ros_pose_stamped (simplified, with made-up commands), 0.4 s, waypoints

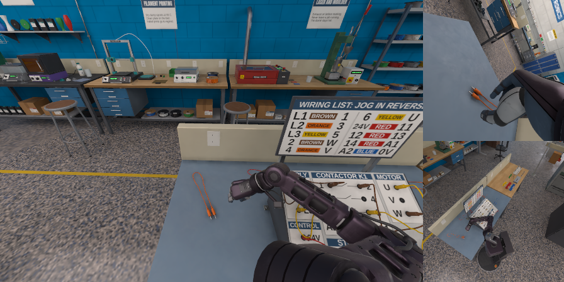R 309 -377 144, 26 -15 -95, 57 82 2, 15, tips 13 20 105, 13 58 105, 5 37 63, -9 34 56, -18 33 50. Base. Head -43 35. Camera 113 -64 670, 60 -56 -58, -69 -73 0
pose: {position: {x: 0.3088, y: -0.3768, z: 0.1443}, orientation: {x: 0.299, y: 0.942, z: -0.035, w: 0.148}}
gripper: {position: 0.0153}
thumb: {thumb_x: 0.0131, thumb_y: 0.0196, thumb_z: 0.1046}
index: {index_x: 0.0126, index_y: 0.0581, index_z: 0.1054}
middle: {middle_x: 0.0053, middle_y: 0.0369, middle_z: 0.0628}
ring: {ring_x: -0.0086, ring_y: 0.0339, ring_z: 0.0557}
little: {little_x: -0.0182, little_y: 0.0328, little_z: 0.0502}
base: {forward: 0.0000, left: 0.0000, turn_left: 0.000}
head: {pan: -0.755, tilt: 0.612}

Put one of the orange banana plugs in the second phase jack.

pose: {position: {x: 0.3879, y: -0.3530, z: 0.0416}, orientation: {x: 0.204, y: 0.975, z: -0.015, w: 0.086}}
gripper: {position: 0.0151}
thumb: {thumb_x: 0.0125, thumb_y: 0.0207, thumb_z: 0.1046}
index: {index_x: 0.0125, index_y: 0.0572, index_z: 0.1054}
middle: {middle_x: 0.0047, middle_y: 0.0364, middle_z: 0.0620}
ring: {ring_x: -0.0087, ring_y: 0.0338, ring_z: 0.0547}
little: {little_x: -0.0180, little_y: 0.0328, little_z: 0.0503}
head: {pan: -0.752, tilt: 0.613}
